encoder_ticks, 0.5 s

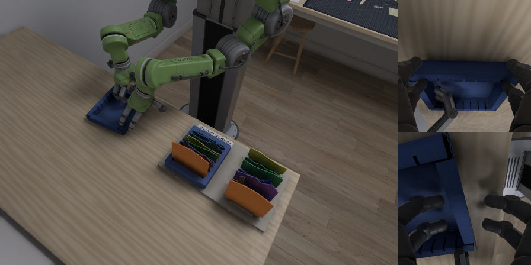R joints -7 -38 58 87 134 136 -40, 363 -137 835, -1 10 -100, -100 4 2, 48, tips 19 -32 131, 18 32 131, -18 31 130, -18 -32 130. L joints -25 -23 65 62 160 113 -2, 437 -49 861, 5 -36 -93, 99 14 0, 116, tips 18 66 147, 18 -66 147, -18 -66 146, -18 66 147. Torso joints 722. Base. Camera 811 417 1574, -50 -26 -82, -54 84 6
1966,1611,2710,3041,3578,3599,1592,48,19,-32,131,18,32,131,-18,31,130,-18,-32,130,1769,1788,2790,2758,3871,3339,2026,116,18,66,147,18,-66,147,-18,-66,146,-18,66,147,722,0,0,2048

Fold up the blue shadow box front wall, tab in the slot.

1967,1558,2839,3026,3486,3725,1504,48,19,-32,131,18,32,131,-18,31,130,-18,-32,131,1762,1776,2837,2766,3820,3411,2006,116,19,66,147,18,-66,147,-18,-64,148,-18,64,147,721,0,0,2048
